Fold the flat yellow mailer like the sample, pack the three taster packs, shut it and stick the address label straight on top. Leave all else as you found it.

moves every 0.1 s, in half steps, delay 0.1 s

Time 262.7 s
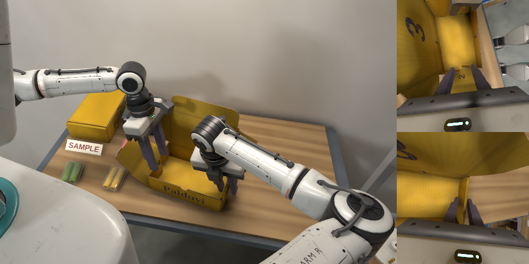C545 R529671363526596512591480463027e564599302 L480661380519598489465496406051e393600379

hold
R504506500498502495500
R506510500494504487500
R509514499492506482500
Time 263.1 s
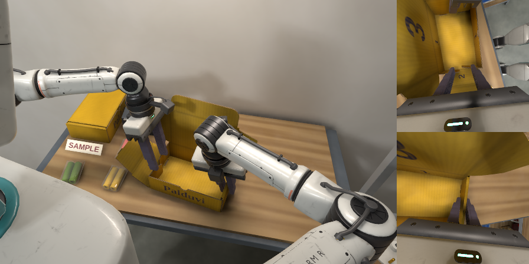C545 R529670363524596513591482463016e565599301 L480661380519598489465496406051e393600379

R511516498489506477500
R512520496490506475500
R514522497490506475500
R515524495489506477500
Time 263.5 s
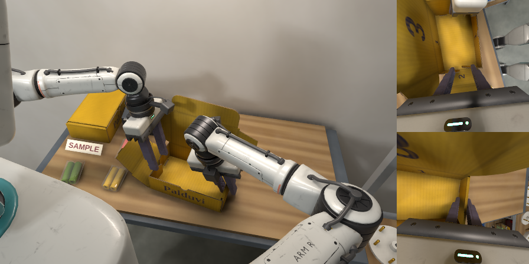C545 R530671363534593509588471462022e561599306 L480661380519598489465496406051e393600379

R514524497492506482500
hold
R512524496
hold
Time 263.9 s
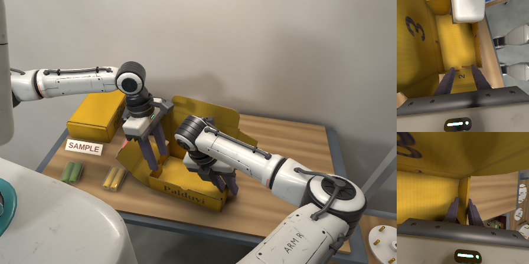C545 R530671363542591506585464461026e558599309 L479661380519598489465496406051e393600379

R511522498
R509516499
R506508502495502492520
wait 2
R504508500
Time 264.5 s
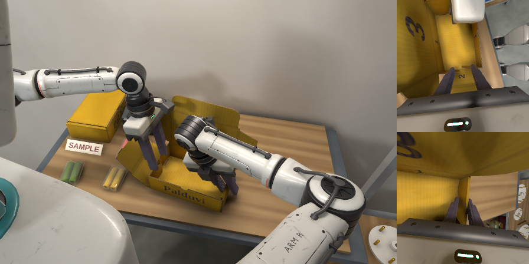C545 R530671363542591506585463461026e558599310 L480661380519598489465496406052e393600379

R502504501
hold
hold
hold
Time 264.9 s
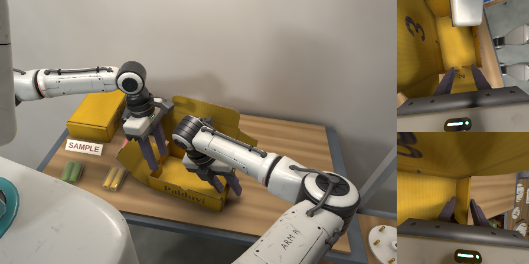C545 R531672363544589504583460461046e556600311 L480661380519598489465496406052e393600379

Le503516497
Le505534493
Le506550489
Le509554486
